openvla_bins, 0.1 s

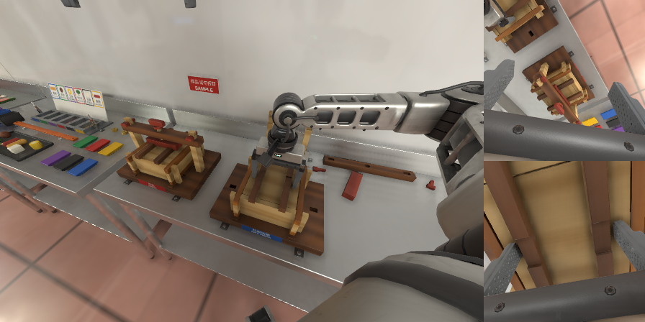R 95 52 490, 0 75 67, -94 -23 25, 110. L -119 -185 184, 0 74 67, -91 28 -32, 110. Base. Head -25 42. Camera 489, 0 -74 -67

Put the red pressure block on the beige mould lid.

128 123 124 128 129 129 254 128 128 128 128 128 128 255 128 128 128 128 128
